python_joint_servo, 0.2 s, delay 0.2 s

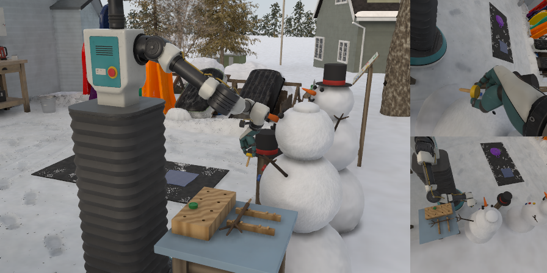R joints -15 59 95 79 -61 -68, 318 -480 860, -1 -23 -97, 46 86 -21, 18, tips 15 23 124, 15 67 125, 7 45 63, -10 42 56, -22 41 51. Torso joints 460. Base. Camera -1325 -989 1451, 87 39 -28, 41 -91 0
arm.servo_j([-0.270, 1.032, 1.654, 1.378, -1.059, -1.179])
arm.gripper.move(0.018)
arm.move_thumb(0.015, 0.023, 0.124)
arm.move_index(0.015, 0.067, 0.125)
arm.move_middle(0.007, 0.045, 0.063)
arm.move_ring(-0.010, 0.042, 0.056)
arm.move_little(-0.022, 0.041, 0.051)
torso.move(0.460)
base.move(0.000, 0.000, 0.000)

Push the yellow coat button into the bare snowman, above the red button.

arm.servo_j([-0.158, 0.891, 1.659, 1.102, -1.141, -1.368])
arm.gripper.move(0.003)
arm.move_thumb(0.016, 0.040, 0.120)
arm.move_index(0.017, 0.051, 0.120)
arm.move_ring(-0.011, 0.042, 0.056)
arm.move_little(-0.021, 0.041, 0.051)
